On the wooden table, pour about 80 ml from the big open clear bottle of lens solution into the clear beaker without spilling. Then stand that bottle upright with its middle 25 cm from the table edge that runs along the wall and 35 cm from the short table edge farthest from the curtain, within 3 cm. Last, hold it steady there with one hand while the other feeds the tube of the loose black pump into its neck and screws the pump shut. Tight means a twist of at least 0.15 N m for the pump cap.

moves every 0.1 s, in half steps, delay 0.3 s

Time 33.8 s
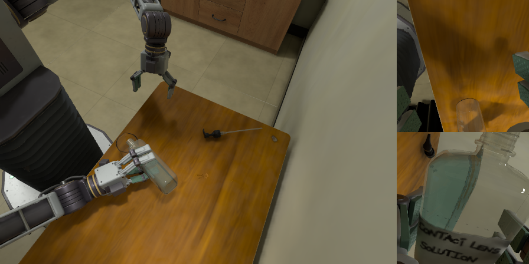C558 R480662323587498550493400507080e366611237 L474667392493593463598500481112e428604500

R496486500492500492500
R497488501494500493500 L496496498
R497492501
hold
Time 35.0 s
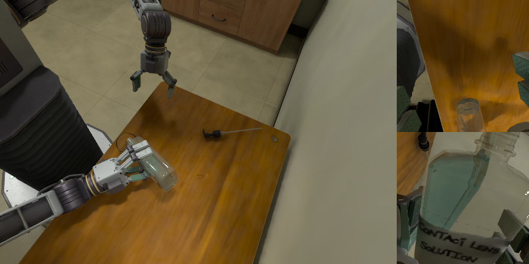C558 R480659323586494550485402515080e366610237 L474666392493593463598500482112e428604500

hold
hold
hold
hold
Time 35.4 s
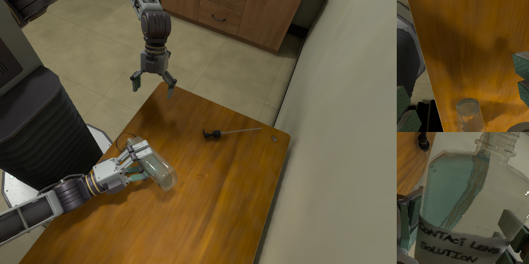C558 R480659323586495550485402516080e366610237 L474666392493593463598500482112e428604500

R496496498
hold
hold
hold
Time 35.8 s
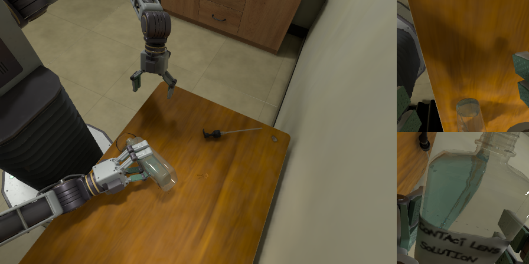C558 R479659323586495550485403516080e365610236 L474666392493593463598500482112e428604500

hold
R498498499502500501500
R498500499505500504500
R498504499509500508500
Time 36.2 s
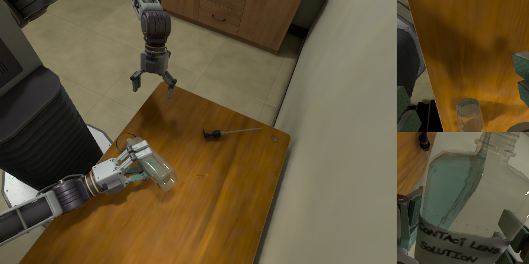C558 R479659323586495550485403516080e365610236 L474666392493593463598500482112e428604500

R499508497512500512500
R500512496515500515500
R500514496519500517500
R499512497517500516500
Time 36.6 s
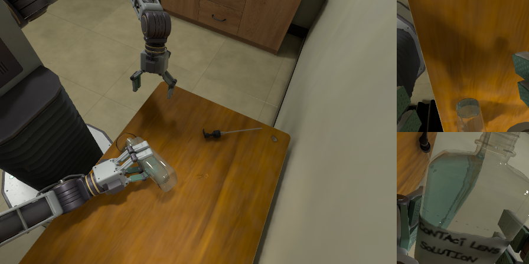C558 R479660323587495550487402514080e365610236 L474666392493593463598500482112e428604500

R499510497513500514500e504498502
R499504497509500510500
R498502499507500505500
R498498499504500502500
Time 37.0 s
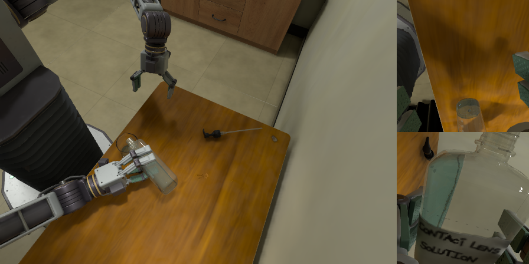C558 R480663323587500550499400501080e365612236 L474666392493593463598500482112e428604500

hold
hold
hold
hold
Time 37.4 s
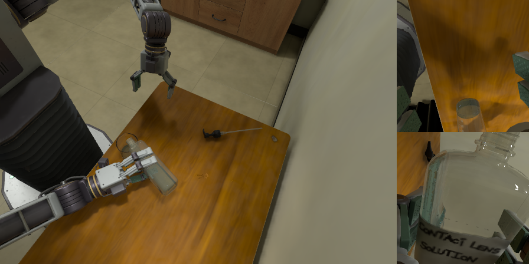C558 R480665322587502550504400496080e365612236 L474666392493593463598500482112e428604500

R497494501497500497500
R497490501494500493500
R496486500491500490500
R495484502488500488500
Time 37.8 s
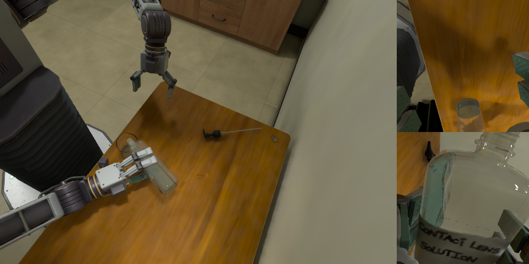C558 R480665322587502550505400496080e365612236 L474666392493593463598500482112e428604500

R495482502485500485500
R497482503485500485500
R495482502485500485500
R495482502487500486500
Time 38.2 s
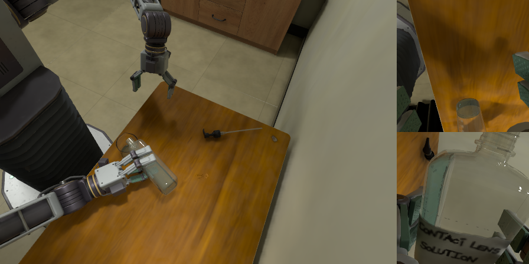C558 R480663323587499550498400502080e365611236 L474666392493593463598500482112e428604500

R496484500489500489500
R498488499492500492500
hold
R498496499499500497500
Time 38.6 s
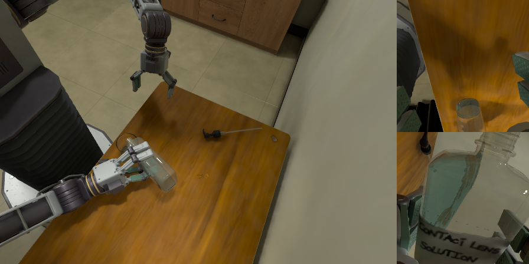C558 R479660323587496550488402513080e365610236 L474666392493593463598500482112e428604500

hold
hold
hold
hold
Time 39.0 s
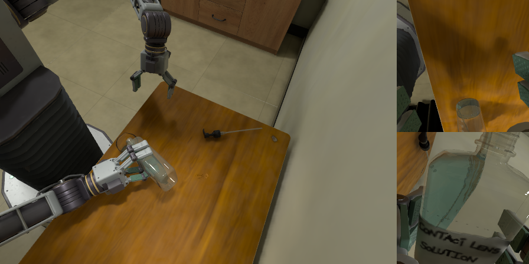C558 R479659323586494550484403516080e365610236 L474666392493593463598500482112e428604500

R497498501502500501500
R498500499505500504500
R499504497509500508500
R499508497512500512500
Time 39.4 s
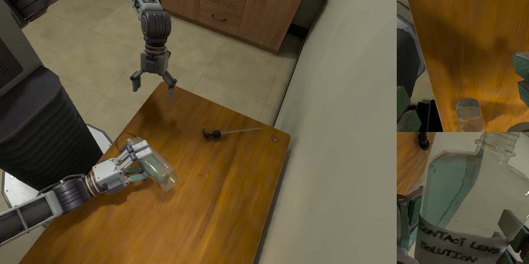C558 R479659323586494550484403516080e365610236 L474666392493593463598500482112e428604500

R499512497517500516500e504502502
R500514496520500519500
R500512496518500519500
R499510497513500514500
